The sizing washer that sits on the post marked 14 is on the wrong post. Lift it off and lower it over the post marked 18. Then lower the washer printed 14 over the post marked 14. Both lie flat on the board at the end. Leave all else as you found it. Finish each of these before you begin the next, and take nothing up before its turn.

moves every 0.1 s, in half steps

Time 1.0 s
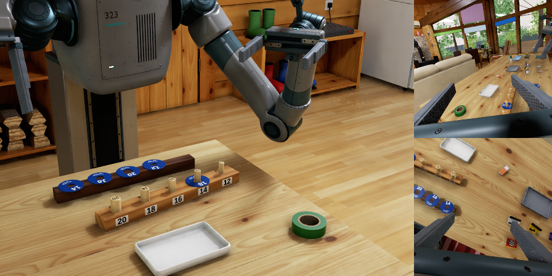C524 R405590467522590463435485425128e309552504 L534577518456507411411502545128e556650614

R499502503 L499502503500500500492
L493510495505502497500
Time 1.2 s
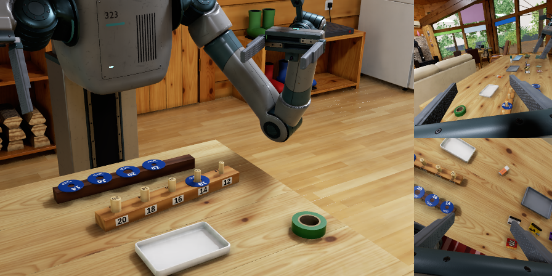C524 R405590467522590463435485425128e309552504 L534577518456507411411502545120e556650614

L479524484511504491492
L464540470520508486500
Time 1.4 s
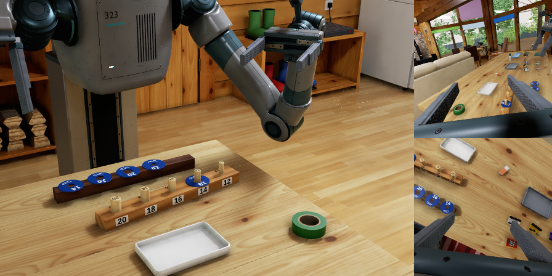C524 R405590467522590463435485425128e310552504 L532579517455512412411503546112e556649613

L451554459527510479492
L443562454533512476500
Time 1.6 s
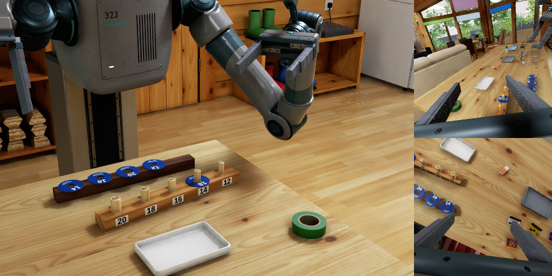C524 R405590467522590463435485425128e310552504 L527584513453521414413504549104e558647610

L441566451536512474492
L441566451536512474500e519444422
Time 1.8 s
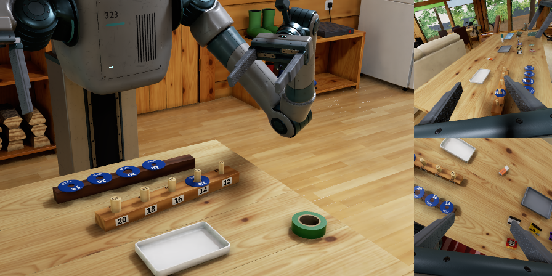C524 R405590467522590463435484425128e310552504 L522589508452534419415505553096e561643606

L441566451536512474500e511442415
L442566452536512474500e503442413
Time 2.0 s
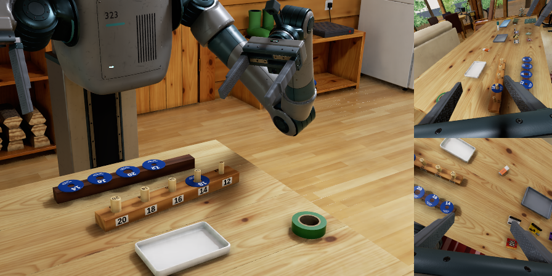C524 R405590467521590463435484425128e310552504 L517595504452545425417505556096e561639599

L441566453536512474492e497440411
R498500504 L441564453536512474500e492440410
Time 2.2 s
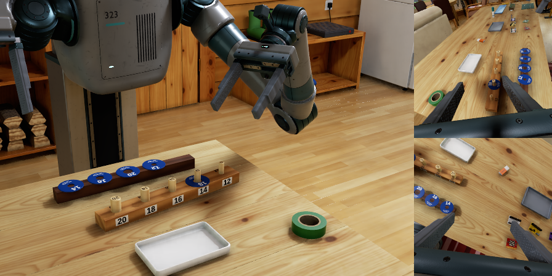C524 R405590467521590463435484425128e310552504 L512600500453556432420505560088e561635592

L442564452536512474492e485440407
L443564454536512474500e491428413
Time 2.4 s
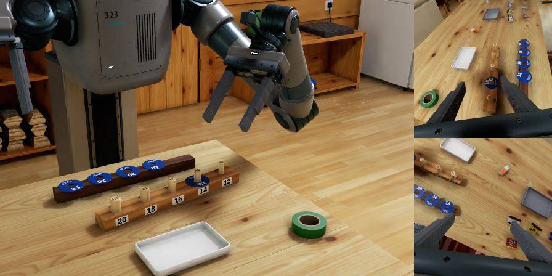C524 R405590467521590463435484425128e310552504 L507606495455566440423504563080e560630585

L443564454536512474492e496418417
L444562456535512473500e498408420
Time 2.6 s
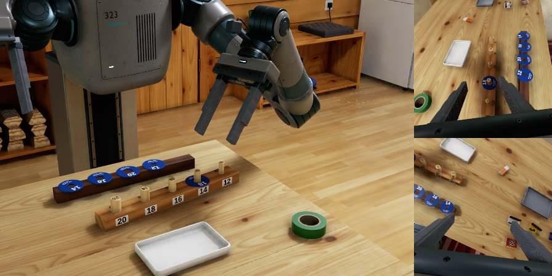C524 R405590467521590463435484425128e310552504 L502611491458576450425503566072e559624578

L447560457533512474500e492404419
L452554461531510477500e486408425
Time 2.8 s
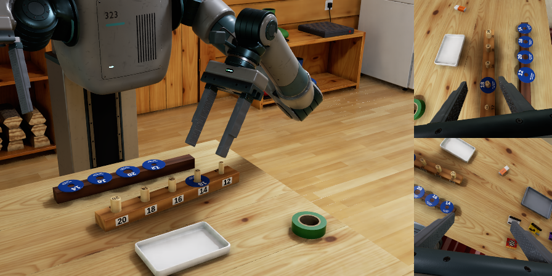C524 R405590467521590463435484425128e310552504 L498616487463583459428502569072e559617572

L460544467527508482500e486416436
L474530478518506487500e488438456
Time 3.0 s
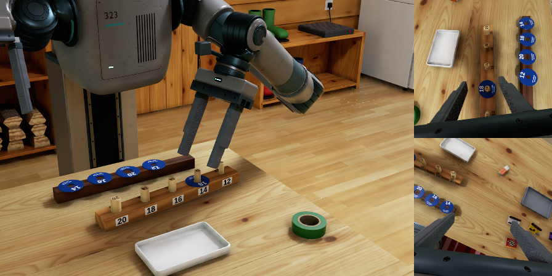C524 R405590467521590463435484425128e310552504 L494620484467588467430500571072e558610566

Le495462475
hold
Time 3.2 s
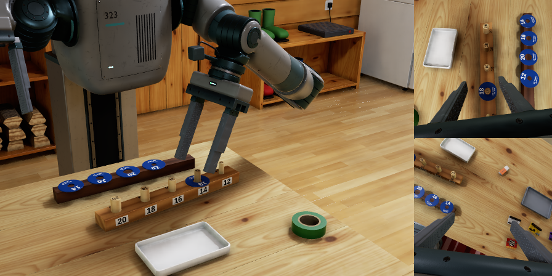C524 R405590467522590463435485425128e310552504 L493621483468590469430500572072e557606564

hold
hold
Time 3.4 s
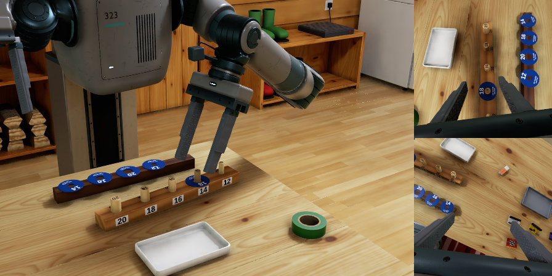C524 R405590467522590463435485425128e310552504 L493621483468590469430500572072e557606563

L499500503
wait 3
L500502504
hold
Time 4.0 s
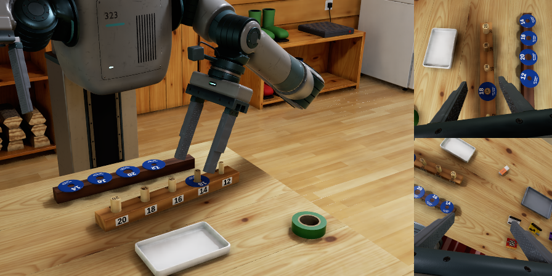C524 R405590467522590463435485425128e310552504 L493621483468590469430500572072e557606564

hold
hold
L503516512
